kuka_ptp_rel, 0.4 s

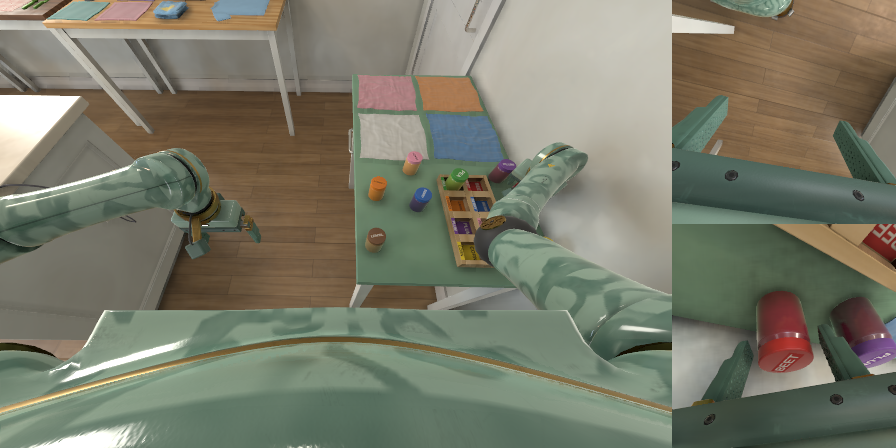R joints 45 5 54 60 129 71 164, 528 -580 872, 31 -39 -87, 79 62 0, 68. L joints 53 60 -71 131 100 -110 103, 321 242 964, 0 0 -100, -1 100 0, 110. Torso joints 416. Base. Head 0 62. Camera 106 0 1434, 47 0 -88, 0 -100 0

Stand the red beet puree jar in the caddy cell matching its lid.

R: PTP_REL {A1 -0.02, A2 -0.06, A3 -0.07, A4 0.22, A5 -0.08, A6 0.26, A7 -0.11}
R: GRIP(38.4)
L: PTP_REL {A1 -0.03, A2 0.04, A3 0.02, A4 0.00, A5 -0.03, A6 0.05, A7 -0.06}
